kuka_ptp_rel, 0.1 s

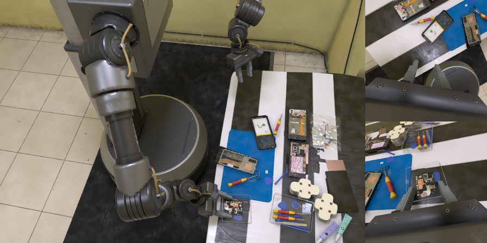R joints 33 52 -117 88 46 -30 -105, 422 -386 20, 76 7 -64, 10 -99 1, 60. L joints 66 26 -95 117 -71 -39 -49, 420 105 186, 23 -20 -95, -67 -74 0, 40. Torso joints 577. Camera 418 -799 1203, -17 53 -83, 98 20 -7

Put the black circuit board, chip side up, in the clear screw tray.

R: GRIP(65.9)
